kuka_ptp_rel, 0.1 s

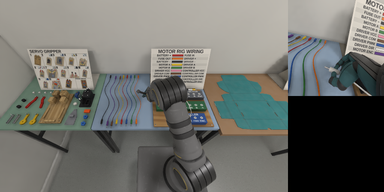R joints -27 41 -12 110 4 -15 51, 561 158 27, 20 44 -87, 91 -41 0, 2, tips 14 27 90, 16 45 92, 5 37 55. Torso joints 557. Base. Head 0 52. Camera 15 159 702, 62 0 -79, 0 -100 0

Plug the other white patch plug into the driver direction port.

PTP_REL {A1 -0.21, A2 -1.22, A3 -0.22, A4 0.25, A5 0.04, A6 0.96, A7 -0.19}
GRIP(0.3)
SET_thumb({thumb_x 0.4, thumb_y 1.3, thumb_z -0.5})
SET_index({index_x 0.1, index_y -1.1, index_z -0.5})
SET_middle({middle_x 0.0, middle_y 0.5, middle_z -0.9})
